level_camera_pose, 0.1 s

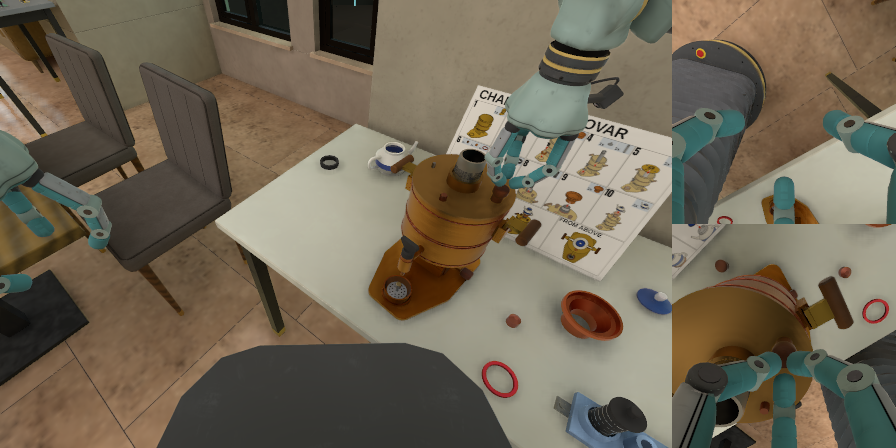R 265 291 365, -1 100 1, -28 0 -96, 7, tips 0 -11 146, 10 6 147, -10 6 146. L -313 262 204, 0 100 0, -73 0 68, 68, tips 0 42 146, 36 -21 146, -36 -21 147. Base. Camera 571, 0 74 67, 100 0 0
R566573341499600501472500404007t500500500i500500500m500500500 L422565301500600500427500568068t500500500i500500500m500500500 B500500500

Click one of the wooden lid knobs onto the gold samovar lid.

R566574341499600501472500404000t500501500i499499500m502499500 Lm499500500
